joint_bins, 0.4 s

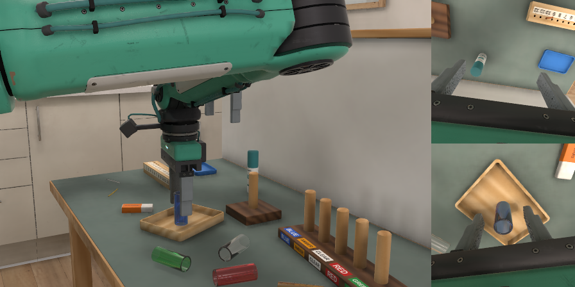R joints 96 11 -107 102 -87 73 -81, 486 51 45, -1 0 -100, 15 99 0, 60. L joints 86 36 -74 86 -94 103 -131, 660 214 176, 0 0 -100, 0 100 0, 110. Torso joints 562. Camera 147 -734 338, 45 87 -21, 88 -47 0

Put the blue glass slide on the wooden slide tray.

152 132 146 130 156 146 122 140 129 128 128 128 128 129 128 255 126
